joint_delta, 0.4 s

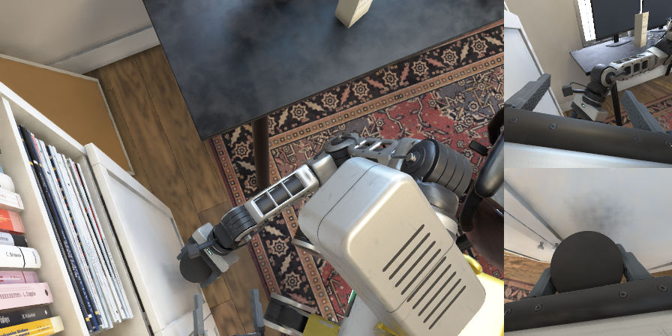R joints 22 12 -56 94 -149 52 -9, 406 93 686, 32 62 -72, 89 -45 0, 78. L joints -31 21 10 137 98 -56 88, 302 114 892, 47 -88 -7, -82 -40 -41, 110. Torso joints 340. Camera 281 57 1958, 7 -19 -98, -93 -37 1

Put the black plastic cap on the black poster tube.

R490495491450504451477490 L502501499498500500501500
